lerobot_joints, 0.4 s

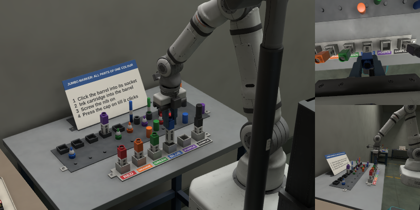R joints -15 13 131 0 37 11, 422 98 121, 0 0 -100, 7 -100 0, 23. Torso joints 490. Base. Camera -820 907 1036, 74 -45 -49, -52 -85 -1
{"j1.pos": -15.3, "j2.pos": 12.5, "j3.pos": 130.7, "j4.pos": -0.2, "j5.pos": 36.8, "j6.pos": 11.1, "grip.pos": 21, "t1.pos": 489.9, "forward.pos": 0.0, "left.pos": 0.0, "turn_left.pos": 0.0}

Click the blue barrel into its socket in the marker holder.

{"j1.pos": -15.3, "j2.pos": 14.1, "j3.pos": 131.3, "j4.pos": -0.2, "j5.pos": 34.6, "j6.pos": 11.1, "grip.pos": 0, "t1.pos": 489.9, "forward.pos": 0.1, "left.pos": 0.0, "turn_left.pos": 0.0}
